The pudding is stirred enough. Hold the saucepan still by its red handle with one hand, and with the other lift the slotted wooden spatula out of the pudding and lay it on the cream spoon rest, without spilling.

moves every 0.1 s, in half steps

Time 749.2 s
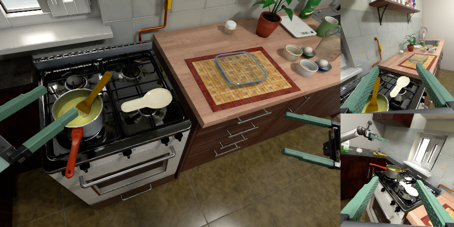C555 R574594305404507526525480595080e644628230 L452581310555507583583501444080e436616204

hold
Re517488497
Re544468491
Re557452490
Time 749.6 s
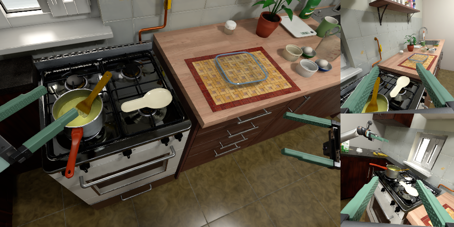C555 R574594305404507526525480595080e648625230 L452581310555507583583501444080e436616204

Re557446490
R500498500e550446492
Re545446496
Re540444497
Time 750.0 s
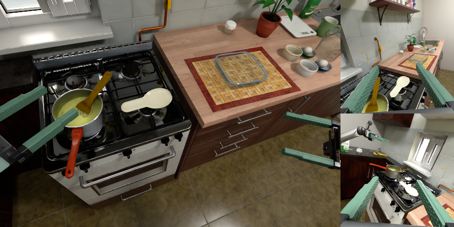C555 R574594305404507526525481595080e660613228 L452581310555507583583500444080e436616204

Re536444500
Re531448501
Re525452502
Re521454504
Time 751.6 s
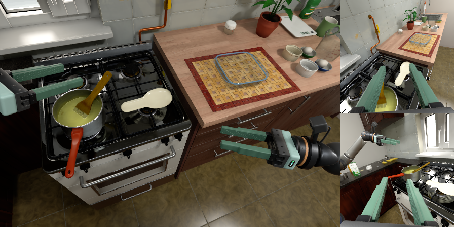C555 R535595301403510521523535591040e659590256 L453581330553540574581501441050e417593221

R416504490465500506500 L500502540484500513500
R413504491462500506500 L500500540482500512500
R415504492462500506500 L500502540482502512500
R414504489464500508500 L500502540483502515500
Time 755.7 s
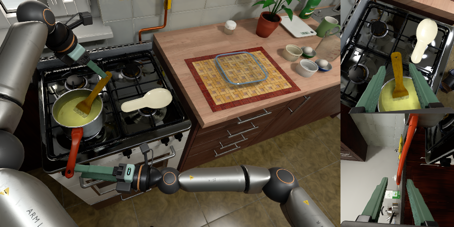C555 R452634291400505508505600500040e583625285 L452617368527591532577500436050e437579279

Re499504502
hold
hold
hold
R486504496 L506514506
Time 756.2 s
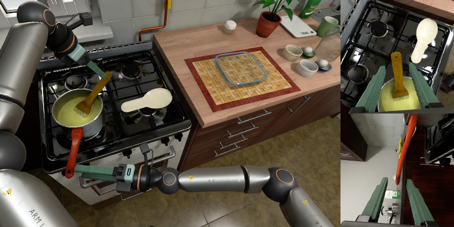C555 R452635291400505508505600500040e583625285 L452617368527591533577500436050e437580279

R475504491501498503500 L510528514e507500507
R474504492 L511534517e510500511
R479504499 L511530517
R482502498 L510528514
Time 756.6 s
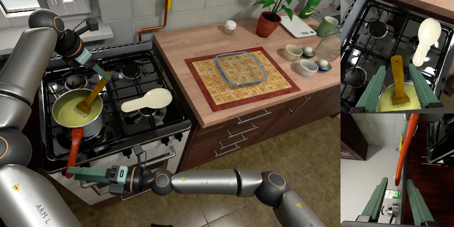C555 R447635290400504507504600501040e578628282 L454623371527591533577500436050e439581281

R486500500500500500460e485514490 L508526510
R493500503e494518491 L506524509
R497500501 L507522507
L507520507e506500506
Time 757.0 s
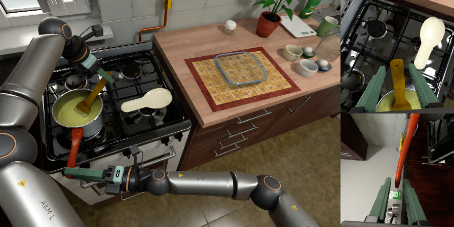C555 R445635290400504507504600501021e576630281 L456629373527591533577500436050e439583283

L506518506e507498504
L504510505e505498503
hold
Re501510496
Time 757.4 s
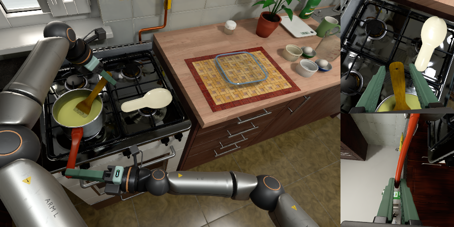C555 R445635290400504507504600500011e576630281 L457631374527591533577500436050e440582283

hold
hold
hold
L500502500498500499460
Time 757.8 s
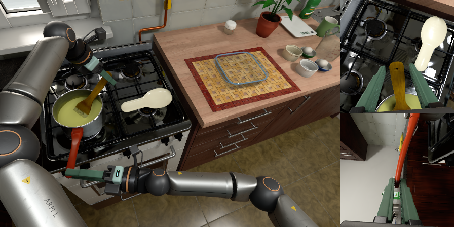C555 R445635290400504507504600500011e576631280 L457631374527591533577501436050e440582283

L500502500499500497460
L500500500500500500460
L500500500500500500462
hold
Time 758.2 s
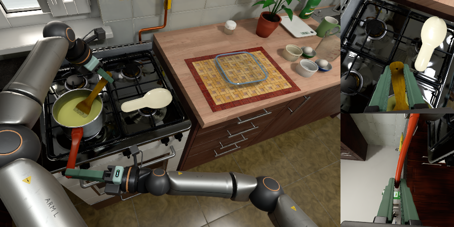C555 R445635290400504507504600500011e576631280 L457631374527591532577500436023e440582284

hold
L500500500
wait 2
L504486501502500497500
L506472502504500493500
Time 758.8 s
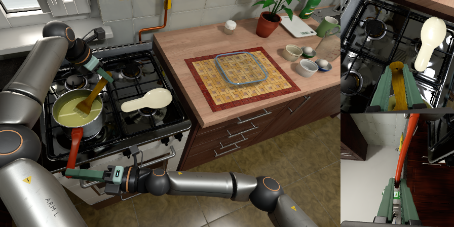C555 R445635290400504507504600500011e576631280 L457630374528590533577499436022e440582283

L509464501504502493500
L512464500504504493500
L519464496502510497500
L524466489500518500500
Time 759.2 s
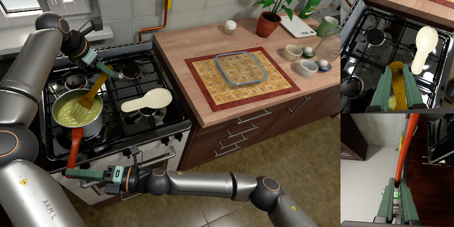C555 R445635290400504507504600500011e576631280 L460623374534588534574498433022e441580283

L529468485499524502500
L531472482497528501500
L533474479496528502500
L535478475496530507500
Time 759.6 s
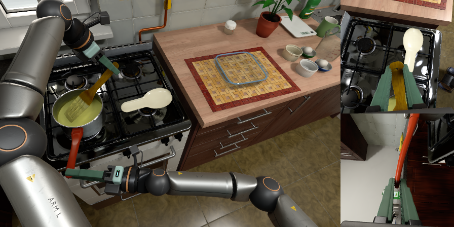C555 R445635290400504507504600500011e576631280 L466616370539589526559497420022e445578285

L535480473495530508500
L534484470493532510500
L529488471493530510500
L525490473495526508500
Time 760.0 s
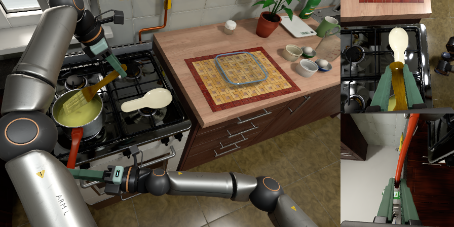C555 R445635290400504507504600500011e576631280 L473613364537592513540497408022e450575287

L515494484497516505500
hold
hold
hold
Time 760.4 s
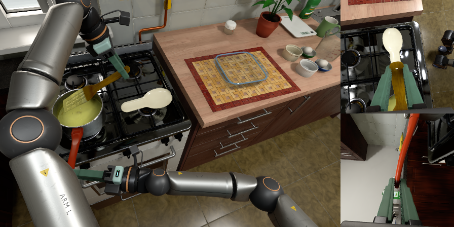C555 R445635290400504507504600500011e576631280 L475612362536593509533497406022e451575288

hold
hold
hold
hold
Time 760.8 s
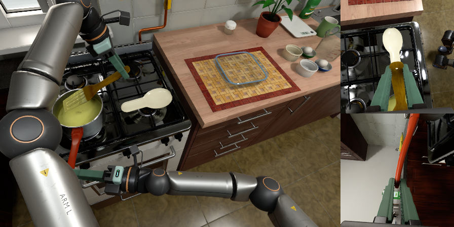C555 R445635290400504507504600500011e576631280 L475612362536593509533497406022e451575288

hold
hold
hold
hold
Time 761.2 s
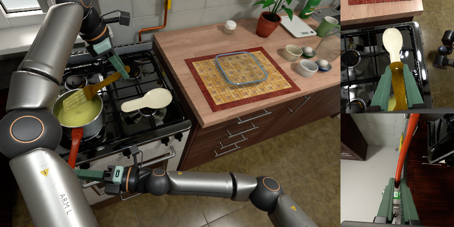C555 R445635290400504507504600500011e576631280 L475612362536593509533497406022e451575288

hold
hold
hold
hold
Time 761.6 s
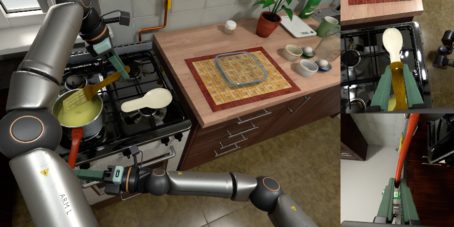C555 R445635290400504507504600500011e576631280 L475612362536593509533497406022e451575288

hold
hold
hold
hold
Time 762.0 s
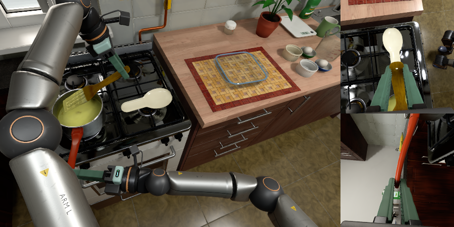C555 R445635290400504507504600500011e576631280 L475612362536593509533497406022e451575288

hold
hold
hold
L507508478499514504500
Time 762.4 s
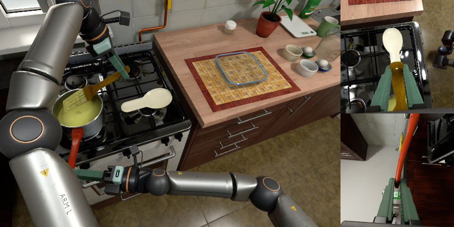C555 R445635290400504507504600500011e576631280 L475612362536593509533497406022e451575288

L516514458499530509500
L517514449498536511500
L516514446496536509500
L512514448496536509500
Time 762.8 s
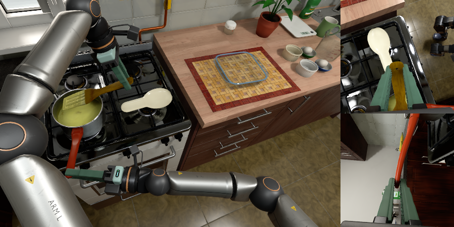C555 R445635290400504507504600500011e576631280 L479615352530595500510497401022e446573284

L511514447496538509500
L505512448498536506500
L500508445499538504500
L496506445501538503500
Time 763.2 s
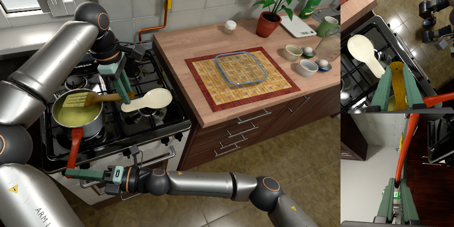C555 R445635290400504507504600500011e576631280 L480618341524597492482496402022e442573280

L493504445501538503500
L488504449501538503500
L482504450501538503500
L480504451499536502500
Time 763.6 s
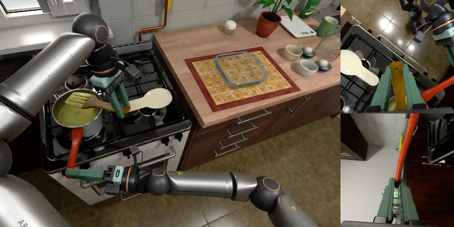C555 R445635290400504507504600500011e576631280 L477619329519597487454497411022e435574274

L477504451501536503500
L473504454501538503500
L469504456501538503500
L466504461501538503500
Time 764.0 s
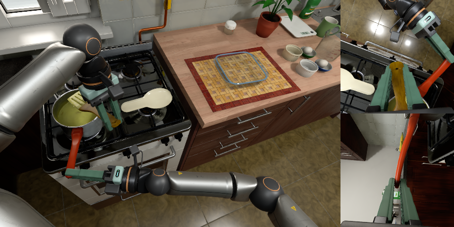C555 R445635290400504507504600500011e576631280 L472620319513598483432496427022e430577268

L463504461502538501500
L459504464502538501500e479506467
L458504470502536501500e483498465
L455502473502536501500e484498466
